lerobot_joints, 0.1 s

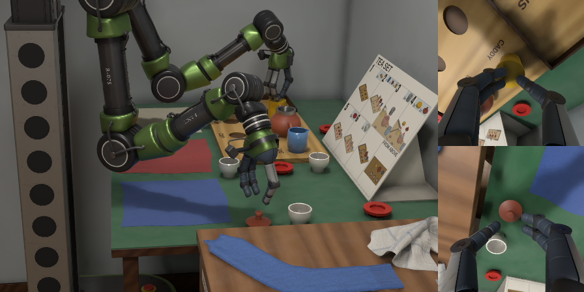R joints 25 -3 130 -23 -93 -151, 402 -415 81, 1 0 -100, -47 88 0, 34, tips 0 -26 145, 12 25 147, -12 25 146. L joints 2 16 110 -22 -94 -150, 567 276 96, -2 -2 -100, 77 64 -3, 16, tips 0 17 145, 12 -16 146, -12 -16 146. Torso joints 521. Base. Camera 159 -1870 763, 10 93 -36, 100 -10 2
{"right_j1.pos": 24.6, "right_j2.pos": -2.7, "right_j3.pos": 130.1, "right_j4.pos": -22.8, "right_j5.pos": -93.0, "right_j6.pos": -150.7, "right_grip.pos": 27, "right_thumb_x.pos": 0.0, "right_thumb_y.pos": -26.3, "right_thumb_z.pos": 145.2, "right_index_x.pos": 11.5, "right_index_y.pos": 25.1, "right_index_z.pos": 146.5, "right_middle_x.pos": -11.5, "right_middle_y.pos": 25.0, "right_middle_z.pos": 146.4, "left_j1.pos": 2.0, "left_j2.pos": 15.6, "left_j3.pos": 110.2, "left_j4.pos": -22.4, "left_j5.pos": -93.6, "left_j6.pos": -149.9, "left_grip.pos": 13, "left_thumb_x.pos": 0.0, "left_thumb_y.pos": 17.3, "left_thumb_z.pos": 144.8, "left_index_x.pos": 11.5, "left_index_y.pos": -15.7, "left_index_z.pos": 146.1, "left_middle_x.pos": -11.5, "left_middle_y.pos": -16.0, "left_middle_z.pos": 146.1, "t1.pos": 521.0, "forward.pos": 0.0, "left.pos": 0.0, "turn_left.pos": 0.0}

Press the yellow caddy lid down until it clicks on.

{"right_j1.pos": 24.5, "right_j2.pos": -2.6, "right_j3.pos": 130.1, "right_j4.pos": -22.9, "right_j5.pos": -93.1, "right_j6.pos": -150.8, "right_grip.pos": 28, "right_thumb_x.pos": 0.0, "right_thumb_y.pos": -26.6, "right_thumb_z.pos": 145.3, "right_index_x.pos": 11.5, "right_index_y.pos": 25.5, "right_index_z.pos": 147.2, "right_middle_x.pos": -11.5, "right_middle_y.pos": 25.0, "right_middle_z.pos": 146.4, "left_j1.pos": 2.1, "left_j2.pos": 15.3, "left_j3.pos": 109.6, "left_j4.pos": -22.3, "left_j5.pos": -93.0, "left_j6.pos": -149.7, "left_grip.pos": 15, "left_thumb_x.pos": 0.0, "left_thumb_y.pos": 18.6, "left_thumb_z.pos": 145.2, "left_index_x.pos": 11.5, "left_index_y.pos": -17.7, "left_index_z.pos": 147.1, "left_middle_x.pos": -11.5, "left_middle_y.pos": -16.7, "left_middle_z.pos": 147.0, "t1.pos": 520.7, "forward.pos": 0.2, "left.pos": 0.1, "turn_left.pos": 0.0}
